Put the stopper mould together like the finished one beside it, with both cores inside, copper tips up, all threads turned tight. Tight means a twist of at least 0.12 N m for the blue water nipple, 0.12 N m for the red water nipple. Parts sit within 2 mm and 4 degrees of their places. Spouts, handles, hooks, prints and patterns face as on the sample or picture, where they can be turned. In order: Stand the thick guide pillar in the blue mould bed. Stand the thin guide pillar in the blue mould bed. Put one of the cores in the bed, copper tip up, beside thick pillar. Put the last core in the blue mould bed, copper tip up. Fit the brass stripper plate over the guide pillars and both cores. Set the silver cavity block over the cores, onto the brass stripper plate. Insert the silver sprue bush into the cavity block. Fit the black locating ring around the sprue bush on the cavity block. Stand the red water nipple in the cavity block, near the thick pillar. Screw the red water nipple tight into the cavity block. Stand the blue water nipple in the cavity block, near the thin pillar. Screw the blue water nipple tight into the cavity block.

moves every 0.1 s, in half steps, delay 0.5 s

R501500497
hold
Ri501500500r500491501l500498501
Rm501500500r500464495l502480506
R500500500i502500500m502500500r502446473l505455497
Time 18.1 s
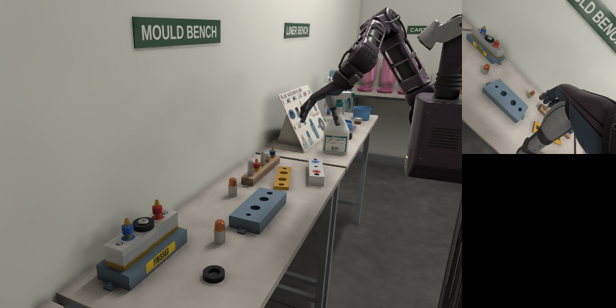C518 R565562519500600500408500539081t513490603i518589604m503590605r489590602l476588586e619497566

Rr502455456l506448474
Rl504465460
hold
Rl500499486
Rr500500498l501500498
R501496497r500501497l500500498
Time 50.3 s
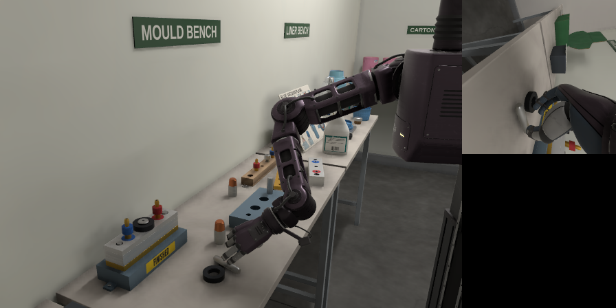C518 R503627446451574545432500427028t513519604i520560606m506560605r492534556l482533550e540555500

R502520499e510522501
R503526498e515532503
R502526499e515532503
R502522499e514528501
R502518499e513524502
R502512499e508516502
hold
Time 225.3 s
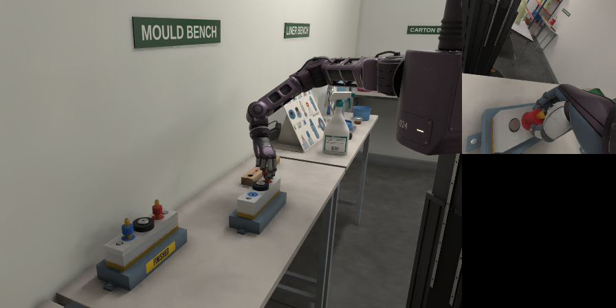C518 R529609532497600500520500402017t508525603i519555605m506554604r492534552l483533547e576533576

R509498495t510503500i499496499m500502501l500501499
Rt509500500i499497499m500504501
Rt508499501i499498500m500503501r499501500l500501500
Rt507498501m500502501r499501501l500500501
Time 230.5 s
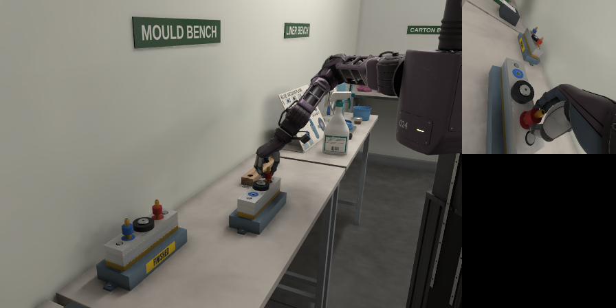C518 R529609533498600503404499470015t510525604i520555605m505550604r492535550l482534545e592532582

R500498491502530499500t512525489i497483494m502501501
R499498489500524500500t513520491i499485495m502503502r500500499
R500498488500518500500t513516494i498487496m501504502
R499498487500510500500t512511497i498489497m501505503
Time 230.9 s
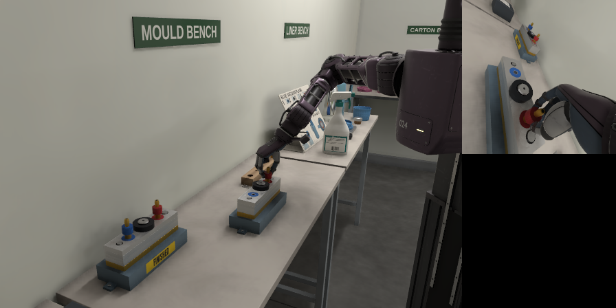C518 R530609533499600503402499478008t509528603i522555606m503543601r492535549l482535544e591532582

Rt510508498i498491498m500505502
Rt509506499i499493498
Rt509505499i499494498
Rt510507498i499491497m500499499
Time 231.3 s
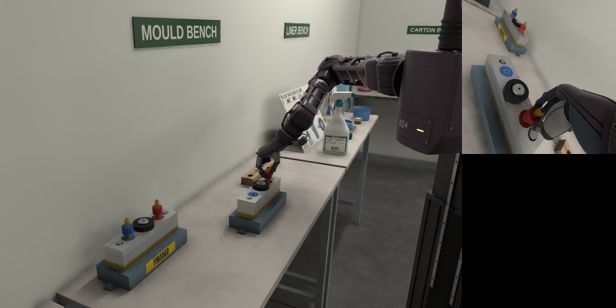C518 R530609534499600503400499499008t508529603i520555605m505544602r492536547l482535543e588533581

Rt513513496i499489497m500496499
Rt513520492i498486495m500492496
Rt514526489i498483494m500490495
Rt514525489m500493496
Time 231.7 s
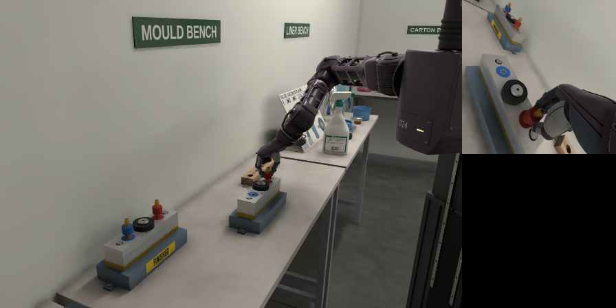C518 R530609533500600504400500504012t508528604i519555606m505549605r491536547l482535543e587533580

Rt508512496i499491497m500498499
Rt500499500i499500500m500501501
Rt500497500i499502500m500504501
Rt500495500i500504500m500506501
Rt502489501i500510500m500515501r500500501l500500501
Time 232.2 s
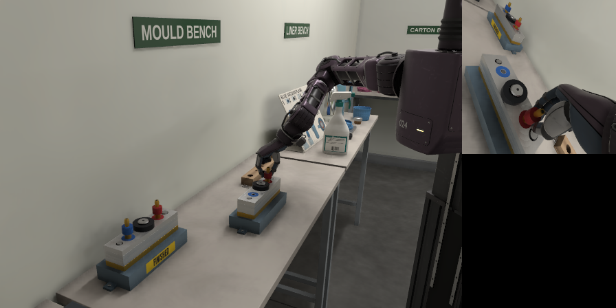C518 R530609534500600504400500504008t508529603i520554605m505546603r491536547l482535543e587533580

R500498491t505485501i500513500m500520501r500500503l500500503
Rt505489501i500507500m500518500r500499503l500499503
Rt504495500i500501499m500508500r500498505l501498505
Ri500498500m500500501r500499503l500499503
Rm500496501
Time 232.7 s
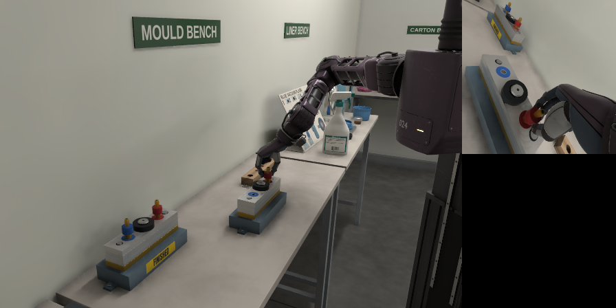C518 R530609533500600504400500504014t506526603i520557605m505549604r491536547l482535543e587533580

Rr500500502l500500501
R501498497
R501494497
R499492498r500500501l500500501
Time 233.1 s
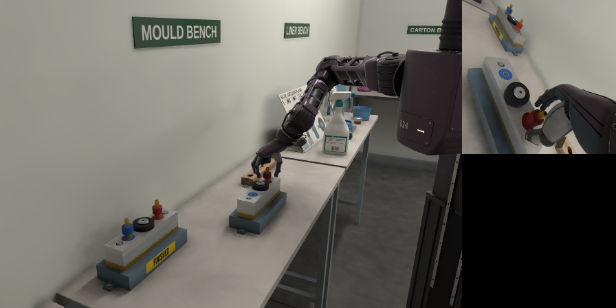C518 R530608532500600503400500503042t512513604i520566605m505569605r492535551l482534547e586533580

R501490506500502500500r500500501
R505492520500504500500
R508496542500510500500
R510498566500516500500r500499501
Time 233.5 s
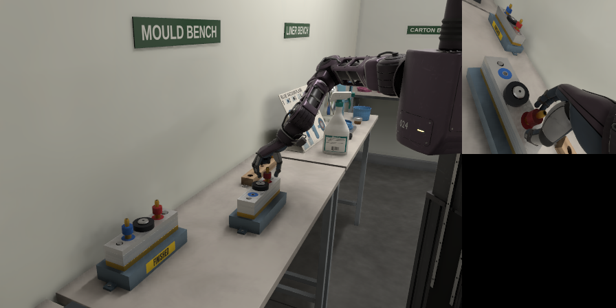C518 R530608532500600503400500503039t512513604i520566605m505565606r492535553l482534548e586533580

R513500587500520500500
R515502604500522500500
R518504609500524500500l501499501e568488507
R517504612498526501500e561490507
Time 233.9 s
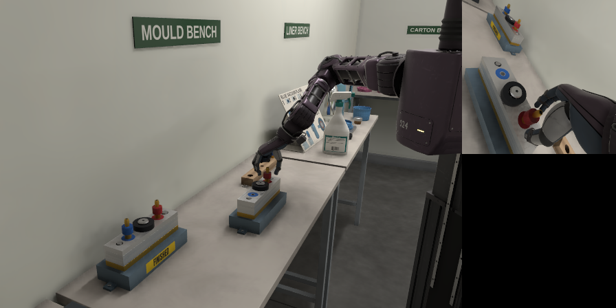C518 R530607534500600503400500504039t512513604i520566605m505565606r492534555l481534549e589532581

R517504612498526501500e554492506
R516504613500526500500e542490501
R516504613500526500500e532492500
R515504611500526500500e522492499
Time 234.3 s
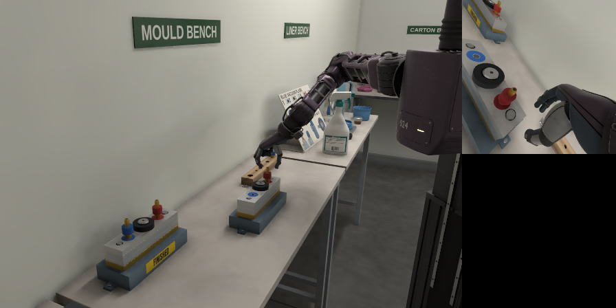C518 R532607550500600503401500517039t512513604i520566605m505565606r492534556l481534549e600529584

R517504612500526500500
R516504613500526500500
R516504613500526500500
R516504613500526500500
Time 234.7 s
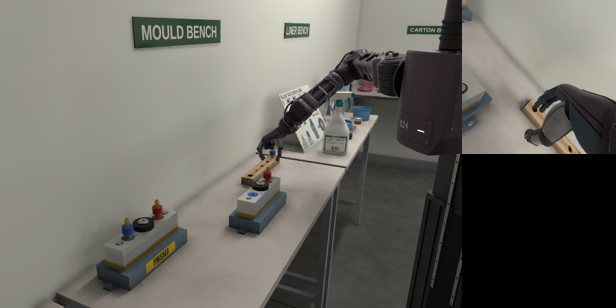C518 R536608576500600502407500536039t512513604i520566605m505565606r492533556l482533550e612527584

R515504611501524502500
R515504611501526502500
R515508604500524500500
R514512593500522500500
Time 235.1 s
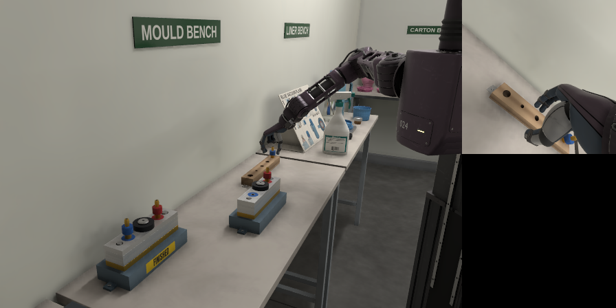C518 R539609595501600501413500550039t512513604i520566605m505565606r492533556l482533550e614526584

R509514573503516501500
R506516547503512501500
R504514523
R502508508
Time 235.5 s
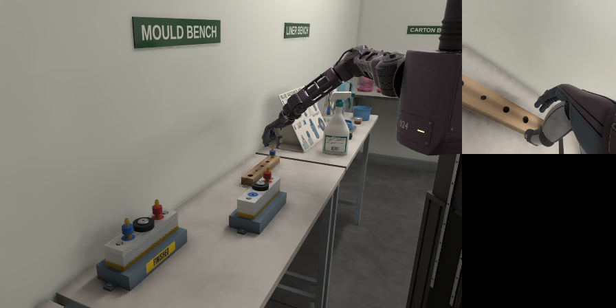C518 R542610618500600500423500564039t512513604i520566605m505565606r492533556l482533550e610525584

hold
hold
hold
hold
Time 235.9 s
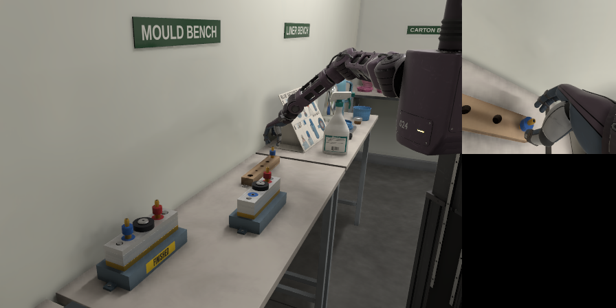C518 R544613634500600500431500573039t512513604i520566605m505565606r492533556l482533550e602528584

hold
R501498493
R500498491
hold
hold
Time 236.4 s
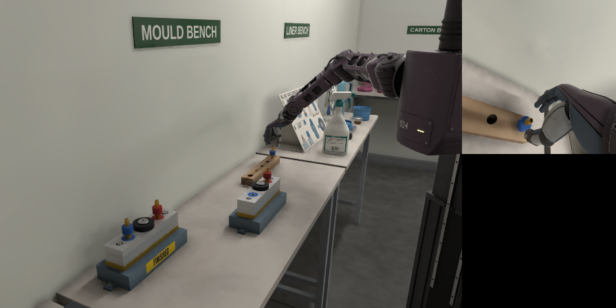C518 R544615635500600500432500573039t512513604i520566605m505565606r492533556l482533550e600529584

hold
R501508493t500503500i500498500m500498499e482496496
R501518490t501509499i500495499m500495498r500500498l500500498
R500530491t500504500i500498500m500498500r500500499l500500499
R499536494t500499501i500501500m500501501r500501500l500501500
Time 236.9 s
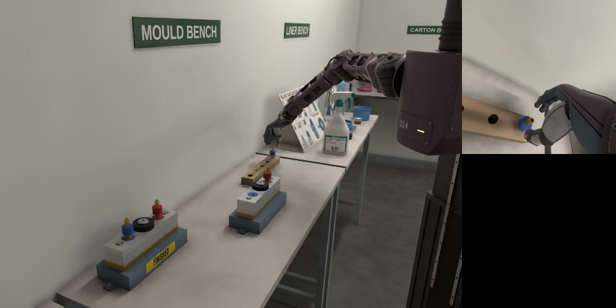C518 R544615635500600500432500573039t512513604i520566605m505565606r492533556l482533550e600529584

R500532496i500502500r500500501l500500501
R502524495i500501500
hold
R500502496
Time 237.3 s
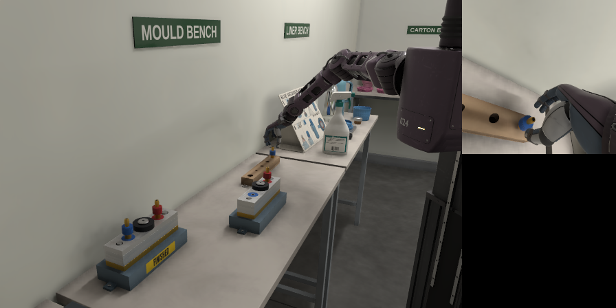C518 R544616634500600500432500573035t513516604i520564605m505563605r492533555l482533550e598528583

hold
hold
hold
hold
